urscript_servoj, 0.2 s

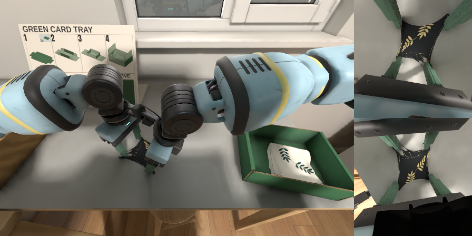R joints 141 14 -105 112 92 -56 24, 435 63 796, 9 34 -94, 96 -28 0, 80. L joints 119 38 -79 113 88 -98 -42, 476 144 793, 0 -1 -100, -89 46 0, 58. Torso joints 251. Base. Head 0 46. Camera 238 -1 1152, 70 0 -71, 0 -100 0
servoj([2.4678, 0.2491, -1.8255, 1.9481, 1.6046, -0.9745, 0.4146]) # right
rq_move(69) # right
servoj([2.0818, 0.6596, -1.3806, 1.9789, 1.5289, -1.7050, -0.7414]) # left
rq_move(121) # left
set_torso([0.251])
set_base([0.000, 0.000, 0.0000])
set_head([-0.0010, 0.7986])

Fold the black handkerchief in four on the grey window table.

servoj([2.4547, 0.2410, -1.8375, 1.9382, 1.6088, -0.9809, 0.4072]) # right
servoj([2.0665, 0.6556, -1.4006, 1.9679, 1.5132, -1.7038, -0.7469]) # left
set_torso([0.250])
